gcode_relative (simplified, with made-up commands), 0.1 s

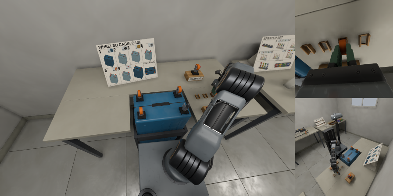R 466 -374 46, 0 0 -100, 3 -100 0, 16. Base. Head -5 52. Camera 15 159 609, 61 -6 -79, -9 -100 0

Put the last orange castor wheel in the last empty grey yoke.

G91 G1 X0.0 Y-0.1 Z6.8 A0.0 B0.0 C0.0 S0.0
